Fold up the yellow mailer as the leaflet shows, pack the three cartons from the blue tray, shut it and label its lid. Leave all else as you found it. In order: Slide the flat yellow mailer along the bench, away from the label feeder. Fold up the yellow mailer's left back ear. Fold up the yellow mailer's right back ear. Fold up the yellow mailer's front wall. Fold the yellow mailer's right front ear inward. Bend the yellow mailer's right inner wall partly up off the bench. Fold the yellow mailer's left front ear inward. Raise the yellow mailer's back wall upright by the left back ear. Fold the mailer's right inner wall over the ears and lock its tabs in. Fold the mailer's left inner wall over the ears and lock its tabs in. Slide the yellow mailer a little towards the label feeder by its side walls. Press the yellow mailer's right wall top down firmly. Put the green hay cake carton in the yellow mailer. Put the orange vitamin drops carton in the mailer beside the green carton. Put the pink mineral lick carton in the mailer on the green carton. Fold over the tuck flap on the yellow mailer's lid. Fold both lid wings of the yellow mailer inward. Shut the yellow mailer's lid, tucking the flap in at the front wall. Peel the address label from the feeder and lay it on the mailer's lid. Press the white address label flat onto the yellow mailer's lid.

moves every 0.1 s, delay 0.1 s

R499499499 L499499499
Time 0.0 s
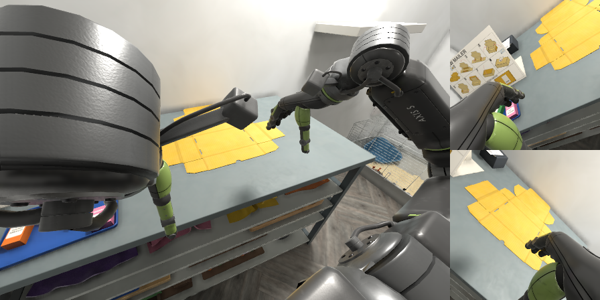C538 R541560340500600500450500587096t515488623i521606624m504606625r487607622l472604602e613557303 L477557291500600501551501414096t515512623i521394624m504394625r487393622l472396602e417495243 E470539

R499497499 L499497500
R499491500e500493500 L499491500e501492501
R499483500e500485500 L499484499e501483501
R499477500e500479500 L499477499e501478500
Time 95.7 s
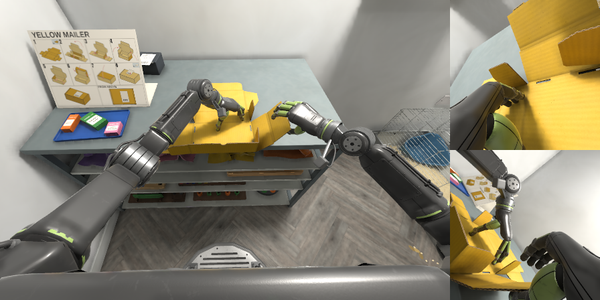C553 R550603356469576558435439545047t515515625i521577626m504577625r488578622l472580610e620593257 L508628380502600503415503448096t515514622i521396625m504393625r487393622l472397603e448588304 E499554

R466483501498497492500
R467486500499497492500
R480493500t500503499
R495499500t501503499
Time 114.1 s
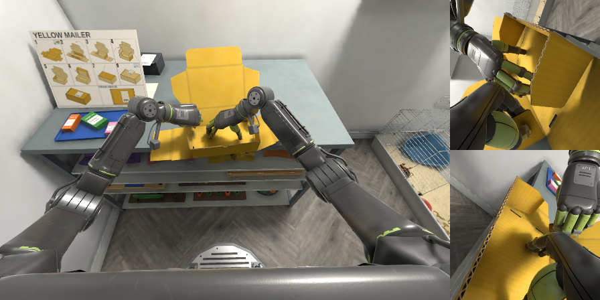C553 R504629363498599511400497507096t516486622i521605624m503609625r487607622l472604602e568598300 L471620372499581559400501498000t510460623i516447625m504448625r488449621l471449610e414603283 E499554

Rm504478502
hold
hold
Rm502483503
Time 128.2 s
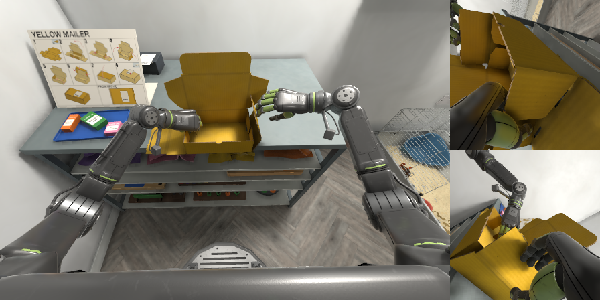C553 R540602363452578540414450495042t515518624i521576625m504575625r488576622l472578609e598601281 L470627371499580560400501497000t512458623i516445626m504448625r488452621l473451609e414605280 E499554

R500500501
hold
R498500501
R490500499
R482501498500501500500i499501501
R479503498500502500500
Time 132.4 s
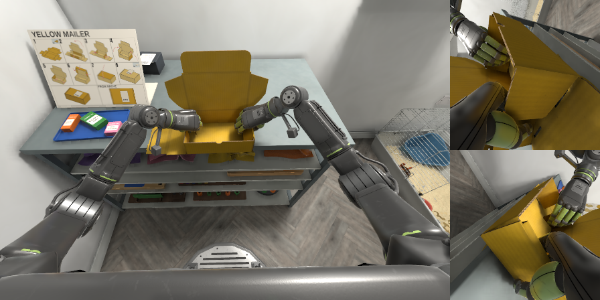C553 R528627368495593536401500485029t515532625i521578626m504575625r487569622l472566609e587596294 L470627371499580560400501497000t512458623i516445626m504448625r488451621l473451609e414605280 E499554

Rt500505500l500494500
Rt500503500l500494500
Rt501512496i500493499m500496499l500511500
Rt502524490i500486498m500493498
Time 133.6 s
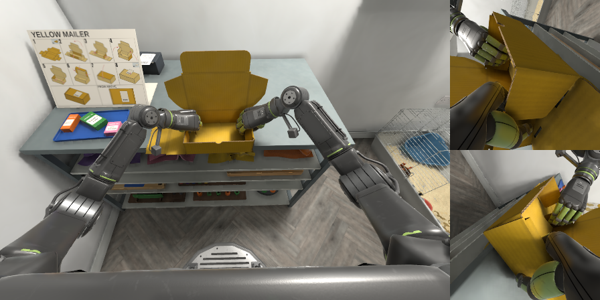C553 R528627368495593536401500486015t515541623i521572625m504569625r487567621l472570610e587596294 L470627371498580560400500497000t512458623i516445626m504448625r488452621l473451609e414605280 E499554

R497498501499500505500r500501500l500501500
R497497501499499505500
R497497501500499505500t504526487r500498499
R497497501500500506500
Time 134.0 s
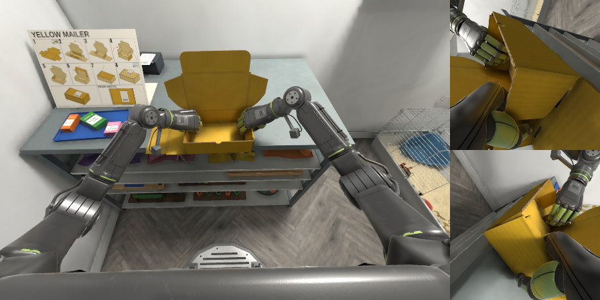C553 R528627368490593534401495485014t515541623i521572625m504569625r487568621l472570610e587596293 L470627371498580560400501497000t512458623i516445626m504448625r488452621l473451609e414605280 E499554

R497497501499500506500r500496499l500499500
R496497501499500505500
R496497500500500505500
R496496500500500506500
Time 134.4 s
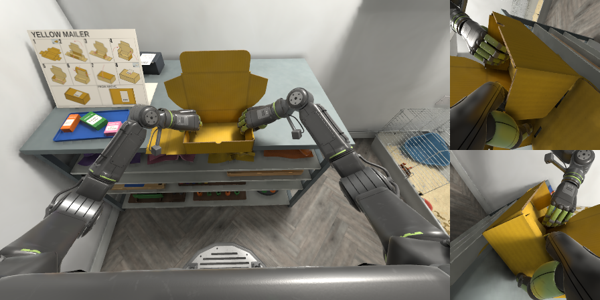C553 R529627368485593534402489486014t515541623i521571625m504569625r487567621l472570610e587597292 L470627371499580560400501497000t512458623i516445626m504448625r488452621l473451609e414605280 E499554

R496496501499500505500
R496497501
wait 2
Rt504518492i499491497m501496498r501497499l500501500
Rt503512496i499494499m501498499r501498499
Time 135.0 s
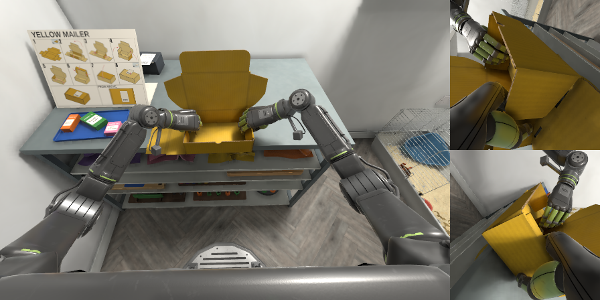C553 R529627368480592533402484486013t515542623i521571625m504569625r487567621l472569610e587598291 L470627371498580560400501497000t512458623i516445626m504448625r488452621l473451609e414605280 E499554

Rt503508497i500497499m500499499
Rt502505498i500498499
Rt501504499i500499500m500500499r500499500
Rt500504499i499500500r499500500
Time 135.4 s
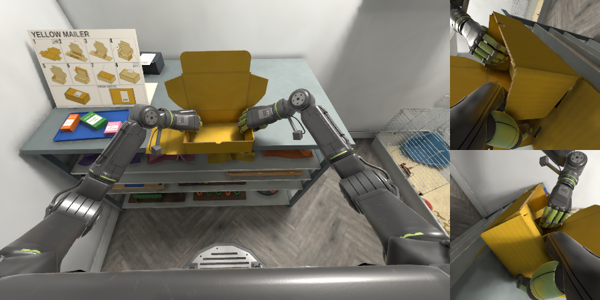C553 R528627368480592533402484486017t516538624i521571625m504570625r488567621l473570610e587598291 L470627371499580560400501497000t512458623i516445626m504448625r488452621l473451609e414605280 E499554

Rt500504499i500501500m500501500
Rt500504499m500501501
Rt500507498
Rt500517494i500493499m500497499
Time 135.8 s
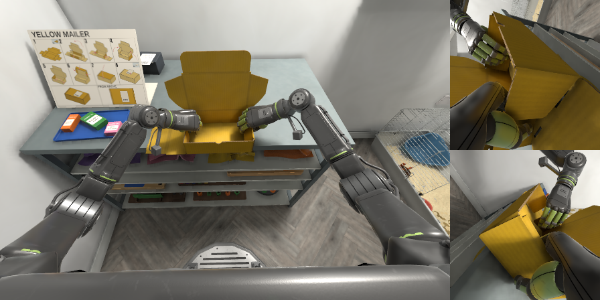C553 R528626368479592533402483486021t516537624i521573625m504571625r487568621l473570610e587598291 L470627371499580560400501497000t512458623i516445626m504448625r488452621l473451609e414605280 E499554

Rt502528488i500487498m500493498r501497499l500499500
Rt503531485i500485497m500492498
Rt503530485m500493498l500498500
Ri499487496m500493498r500497500
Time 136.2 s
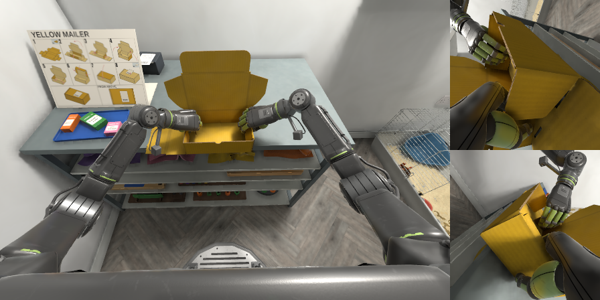C553 R528627368480592533402483486012t516541623i521569625m504568624r488567621l473570610e587598291 L470627371498580560400500497000t512458623i516445626m504448625r488452621l473451609e413605280 E499554

Rt502528486l500498499
Rt502526487i499489497m500495498
Rt501518492i500494498m500497499
Rt501513495i500497500m500499500l500501500
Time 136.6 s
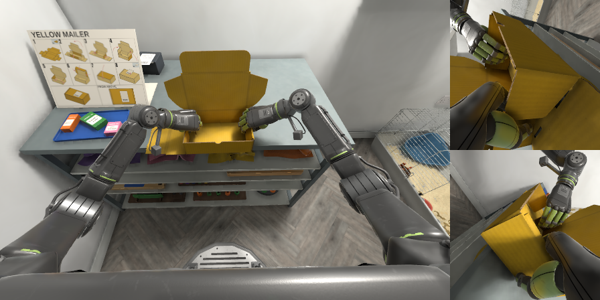C553 R528627368480592533402483486011t516541623i520568624m504567624r488566621l473567609e587598291 L470627371498580560400500497000t512458623i516445626m504448625r488452621l473451609e414605280 E499554

Rt500509497i500499500m501500500r500499500
Rt500507498i500500501
Rt499505498i500501500m500501500
Rt499505498r500499500
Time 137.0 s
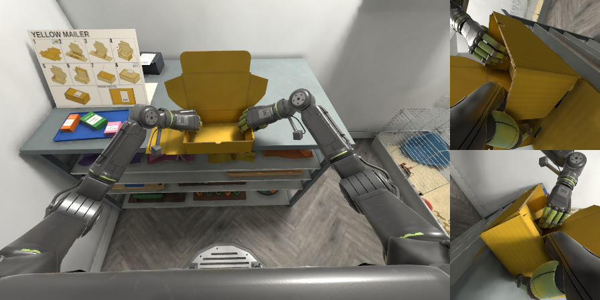C553 R528627368480592533402483486015t516539624i521570625m505568625r488566621l473568609e587598291 L470627371498580560400500497000t512458623i516445626m504448625r488452621l473451609e414605280 E499554

Rt499505498
Rt499505499i500501500r500500499
Rt499507498i500499500
Rt500517494i500495499m500497499r500499500
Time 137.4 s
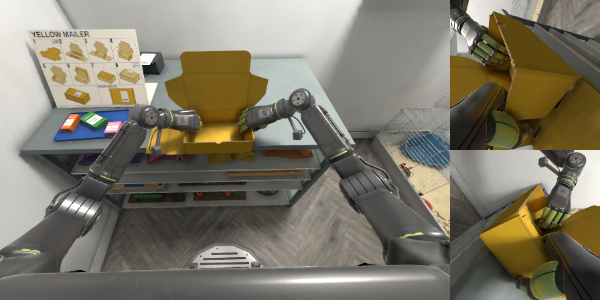C553 R528626368479592533402483486018t516537625i521571625m504569625r487567621l473568609e587598291 L470627371499580560400501497000t512458623i516445626m504448625r488452621l473451609e414605280 E499554

Rt502528487i500488497m500494498r500498500l500499500
Rt503533484i500486497m500492498
Rt502530485r500496499
Ri499489497m500494498r500496499l500499500
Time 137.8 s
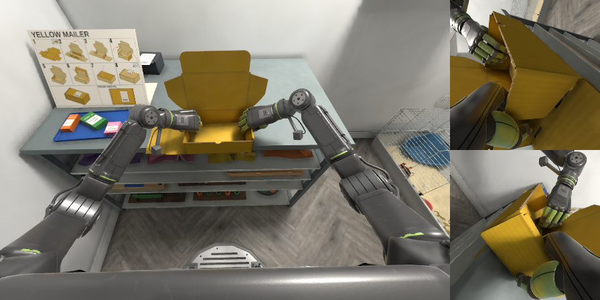C553 R528627368480592533402483486010t516542623i521568625m504567624r487566621l473568609e587598291 L470627371498580560400500497000t512458623i516445626m504448625r488452621l473451609e413605280 E499554

R495498500500499501500r500496499
hold
Rt502526487i500491497
Rt501519492i500495499m500498499r501498499
Rt500513495i500498500m500499500r500499500l500501500
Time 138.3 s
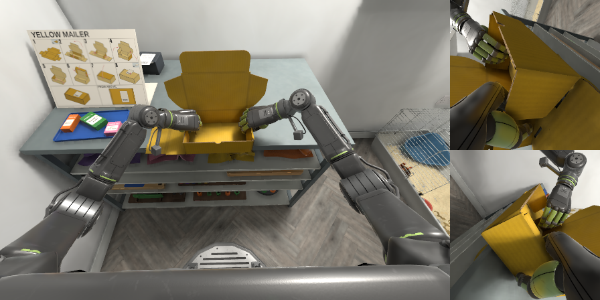C553 R528627368479592533402483486009t515542623i521567624m504566624r487565621l473567609e587598291 L470627371498580560400500497000t512458623i516445626m504448625r488452621l473451609e413605280 E499554

Rt500509497i500501500m501500500
Rt499507498i500501500
Rt499506498i500501500m500501500r500499500
Rt499505498i500501500
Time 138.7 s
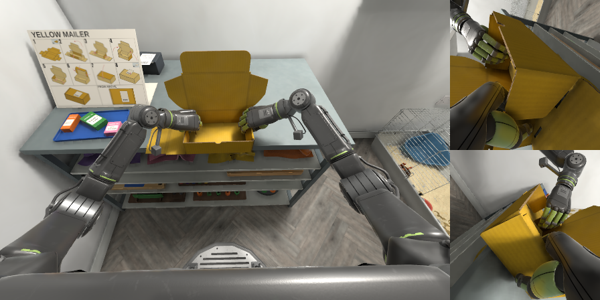C553 R528627368479592533403483486013t516540624i521569625m504567625r487565621l473568609e587598291 L470627371498580560400500497000t512458623i516445626m504448625r488452621l473451609e414605280 E499554

R497499501i500501500r501500500
Rt499505498i500501500
Rt499507498i500499500
Rt500516495i500494499m500498500
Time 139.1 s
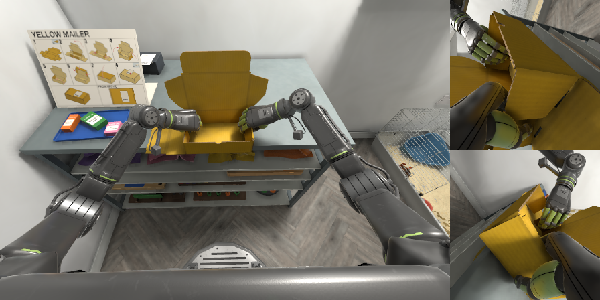C553 R528626368479592533403483486017t516538624i521571625m504568625r488566622l473568609e587598291 L470627371499580560400501497000t512458623i516445626m504448625r488452621l473451609e414605280 E499554

Rt501527488i500488497m500495498r500498499
Rt503533484i500486496m500492498r500497499l500499500
Rt502531484
Rt502529485r500496499
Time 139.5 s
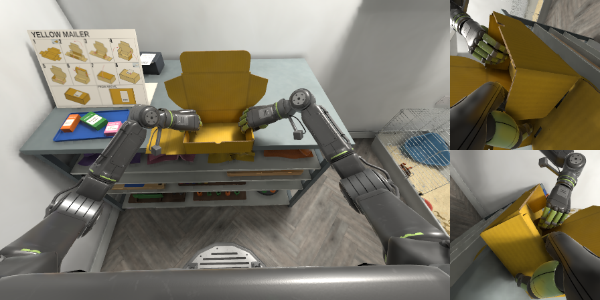C553 R528627368479592533402483486010t516541624i521567624m504566624r488565621l473568609e587598291 L470627371498580560400500497000t512458623i516445626m504448625r488452621l473451609e413605280 E499554

Ri499489497
Rt502527486
R495497501505500499500t501522490i499493498m500497498
R495496501512501497500t501518493i500496499m500498499r500498500
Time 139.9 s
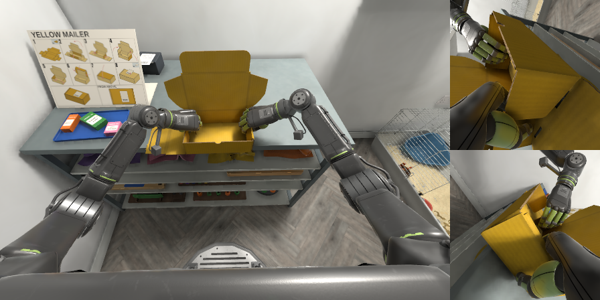C553 R529627368479592533402483486008t516542623i521566624m504565624r488564621l473567609e587598291 L470627371498580560400500497000t512458623i516445626m504448625r488452621l473451609e413605280 E499554

R495496501517502496500t500514494i500497499m500499499
R495496502518502496500t499513496i500498500m500499500r500499500
R495495502518501496500t498511496i500499500r500500499
R495495503518501496500t496511496m501500500r500501500
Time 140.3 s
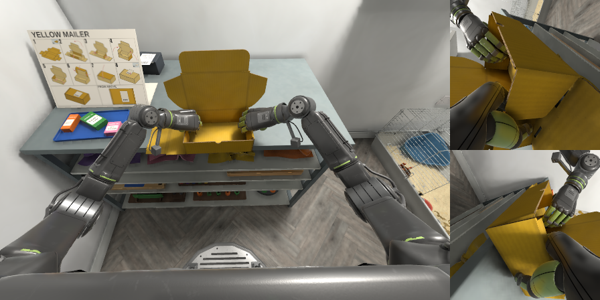C553 R528626369486584552401493485010t518541624i521567624m504566624r488564621l473567609e591601286 L470627371498580560400501497000t512458623i516445626m504448625r488452621l473451609e414605280 E499554

R496496504518501498500t495510496
R496496504519501501500
R497497504514500502500
R497500502r500499500
